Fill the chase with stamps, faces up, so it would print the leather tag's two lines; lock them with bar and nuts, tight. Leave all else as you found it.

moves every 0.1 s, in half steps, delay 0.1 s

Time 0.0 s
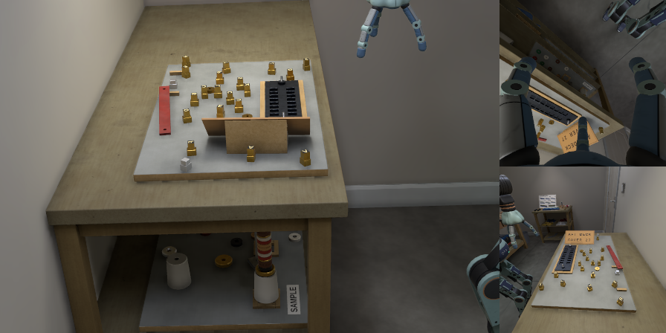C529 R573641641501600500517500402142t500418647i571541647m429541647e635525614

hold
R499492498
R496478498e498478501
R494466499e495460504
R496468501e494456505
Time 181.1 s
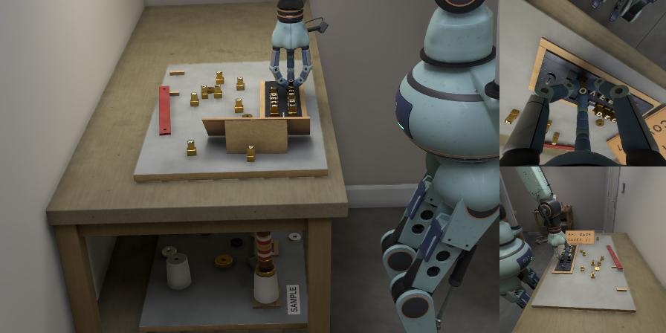C529 R519666651500600500496500400012t500487646i512507647m487507647e558526642

R499508498
R499508498
R500506500
R500504500
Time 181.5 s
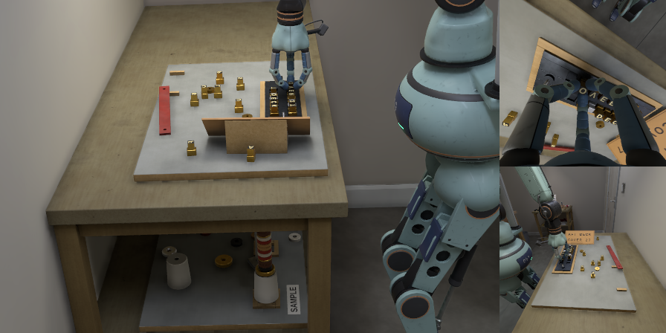C529 R519667651500600500496500400012t500487646i512507647m487507647e556527642

Rt500502499i491498496m510498496
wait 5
Rt500501500i495499498m505499498
Rt500501500i499500500m501500500
Rt500498500i502501500m498501500
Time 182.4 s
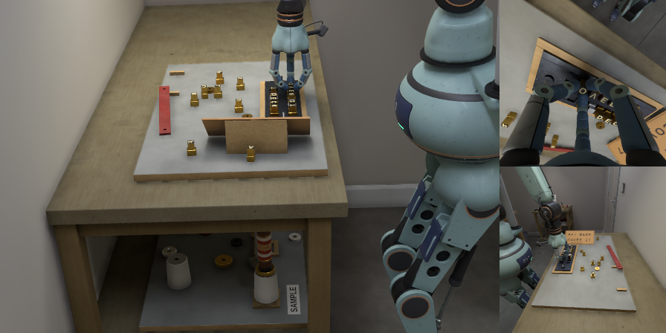C529 R519668651500600500496500400013t500486647i513507647m487507647e556527642

R500500500t500496500i504502500m496502500
Rt500495500
Rt500497500
Ri501501500
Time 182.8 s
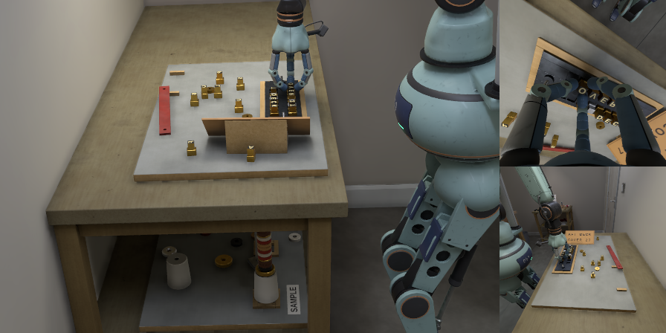C529 R519668651500600500496500400021t500482647i516509647m483509647e556527642

Rt500499500
Rm500500499
R500498500
R500496500
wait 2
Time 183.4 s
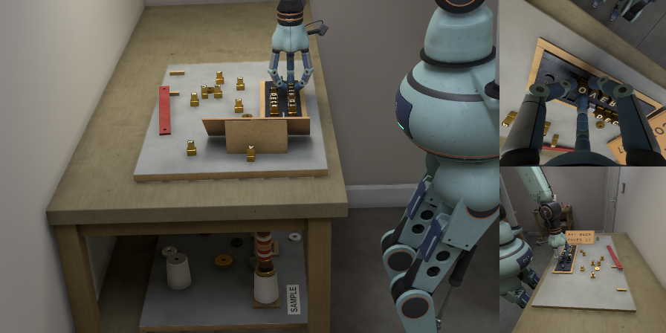C529 R519667651500600500496500400022t500481647i516509647m483509646e556527642

hold
R500496500
R500488500
R500480500
R498476501500502500500
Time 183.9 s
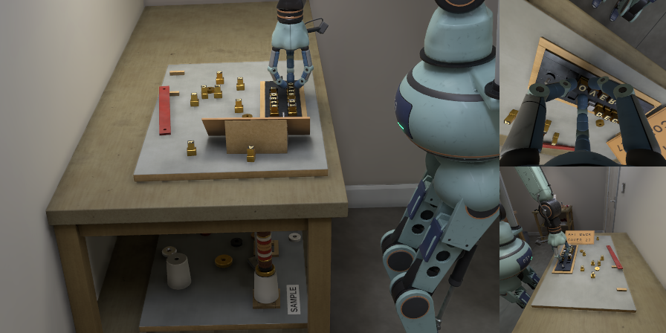C529 R519665651500600500496500400022t500481647i516509647m483509646e557526642

R488480502500510500500
R474486503498520501500
R445494506498540501500
R417498509500560500500
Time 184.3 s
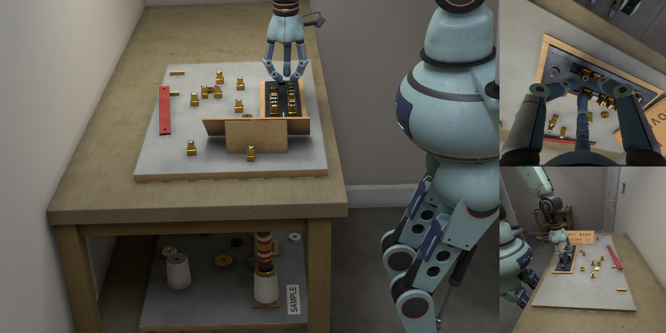C529 R513662651500600500479500402022t500481647i516509647m483509646e558525642

R395500511500576500500
R381500513498586501500
R375500515498590501500
R377500514498592501500
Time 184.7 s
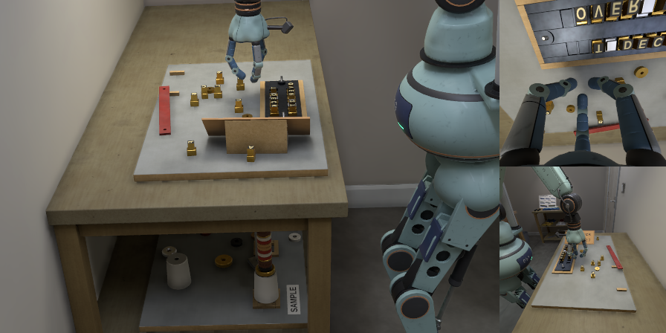C529 R488662654500600500427500432022t500481647i516509647m483509646e546535643

R390502511498582501500
R405504511498570501500
R434506508501550502500
R464508504501528502500
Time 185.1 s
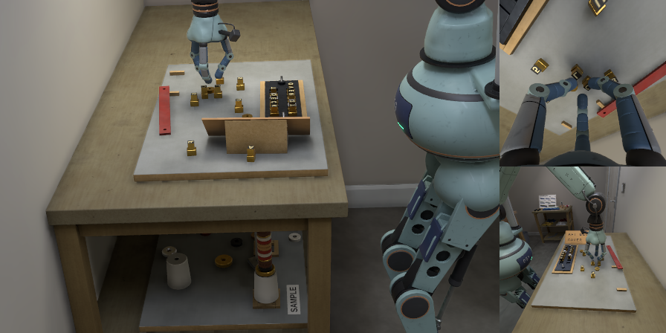C529 R468662657501600500403501477022t500481647i516509647m483509646e535546645

R486506501
hold
R500502500
hold
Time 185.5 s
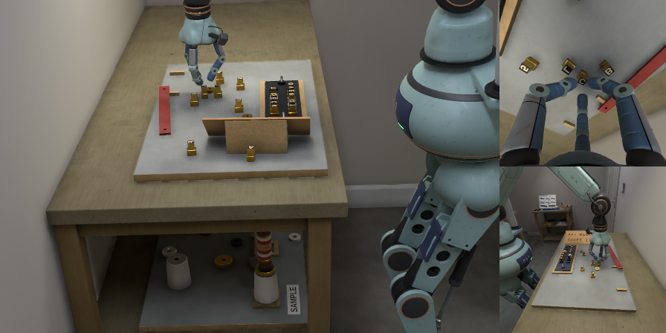C529 R466663657500600500402500482022t500481647i516509647m483509646e534548645

hold
hold
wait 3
R503506500500504500500
R504512499500506500500
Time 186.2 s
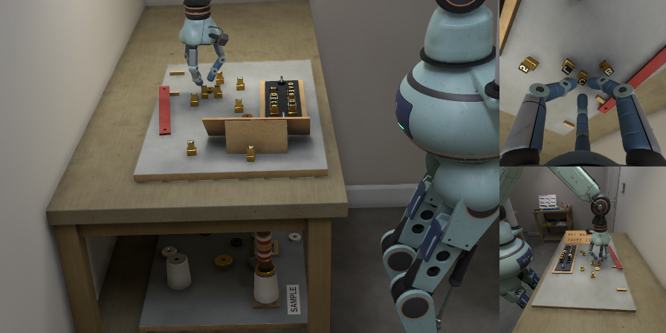C529 R466663657500600500402500482022t500481647i516509647m483509646e534548645

R503518500
R503522500500502500500
R503520500
R500516500t500505500i494497499m504498500
